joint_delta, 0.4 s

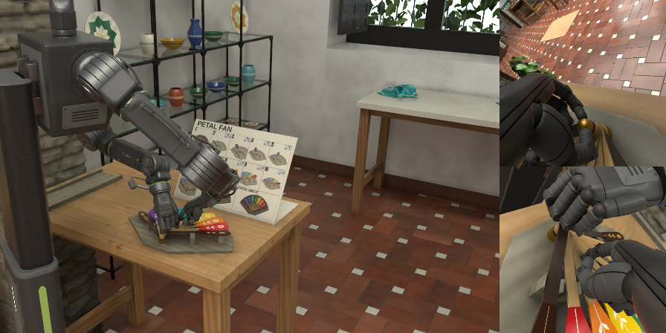R joints 37 42 -77 88 93 -61 -93, 343 -136 885, -1 1 -100, -56 83 1, 0, tips 27 66 79, 24 92 102, 4 34 54, -8 31 49, -19 32 45. L joints 22 14 -78 95 -136 54 147, 249 -110 889, 0 0 -100, 19 98 0, 4, tips 13 -26 90, 17 -49 91, 5 -38 64, -8 -34 58, -18 -33 51. Torso joints 930. Base. Camera -358 -1390 1639, 55 76 -36, 81 -58 2

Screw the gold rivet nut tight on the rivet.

R500500498500493503503500t501499500i500496500m500500500r500500501l500500500 L500499500499500501500496t498491497i501508496m500500500r500500500l500500500 B500500500
